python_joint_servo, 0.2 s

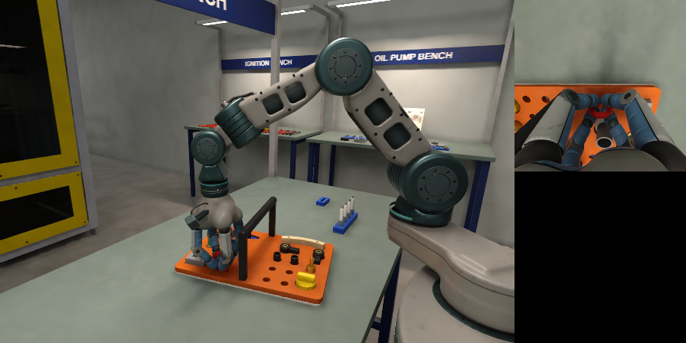R joints 40 -69 33 95 0 54 59, 545 89 40, -4 -2 -100, 86 -51 -3, 10, tips 0 -14 157, 14 0 157, 0 15 157, -15 0 157. Torso joints 591. Base. Camera 131 551 413, 55 -80 -26, -82 -57 1
arm.servo_j([0.701, -1.202, 0.584, 1.659, -0.002, 0.947, 1.037])
arm.gripper.move(0.010)
arm.move_thumb(0.000, -0.014, 0.157)
arm.move_index(0.014, 0.000, 0.157)
arm.move_middle(0.000, 0.015, 0.157)
arm.move_ring(-0.015, 0.000, 0.157)
torso.move(0.591)
base.move(0.000, 0.000, 0.000)

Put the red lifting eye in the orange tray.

arm.gripper.move(0.017)
arm.move_thumb(0.000, -0.019, 0.157)
arm.move_index(0.019, 0.000, 0.157)
arm.move_middle(0.000, 0.020, 0.157)
arm.move_ring(-0.020, 0.000, 0.157)
